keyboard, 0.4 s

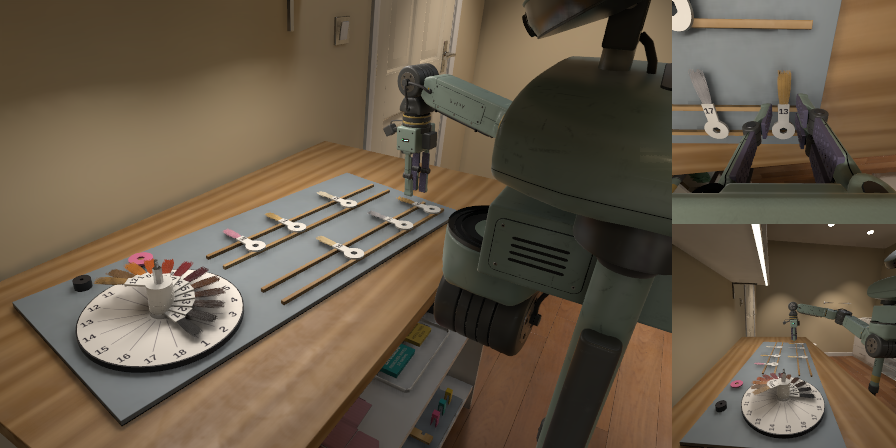R 201 454 1110, 6 100 -4, 66 0 75, 30. Base. Camera 518, 1 45 89, 100 -3 0

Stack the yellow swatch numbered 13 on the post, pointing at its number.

> d1 f24 e1
